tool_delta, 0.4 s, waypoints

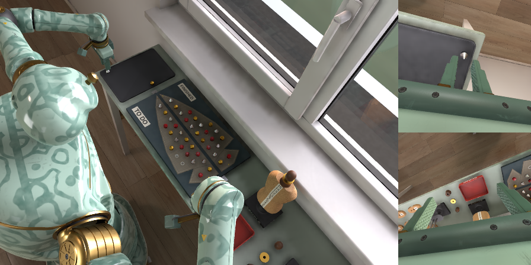R 74 753 168, 0 100 0, -44 0 90, 110. L -313 1012 885, -1 100 0, -59 -1 80, 25. Base. Camera 1847, 6 87 49, 100 -7 0

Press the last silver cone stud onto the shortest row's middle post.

R500500500 L499500512500500500500 B500500500
